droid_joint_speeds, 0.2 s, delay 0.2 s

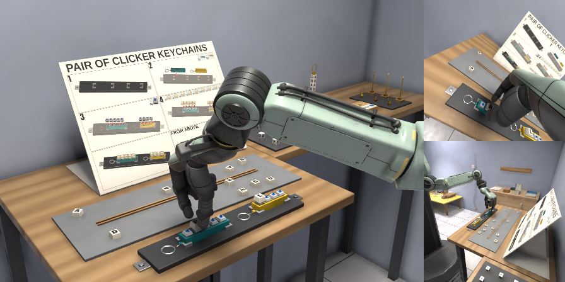R joints -45 4 101 -23 -81 40, 476 310 59, -5 -3 -100, 100 7 -5, 11, tips 19 35 149, 20 78 151, 8 52 88, -13 49 79. Torso joints 727. Base. Camera -148 647 486, 80 -47 -38, -51 -86 0

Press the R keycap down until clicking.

[0.08, 0.06, -0.09, 0.03, 0.06, -0.06, 0.91, 0.000, 0.000, 0.000, 0.000, 0.000, 0.000, 0.000, 0.000, 0.000, 0.000, 0.000, 0.000, 0.000, 0.000, 0.000, 0.00]
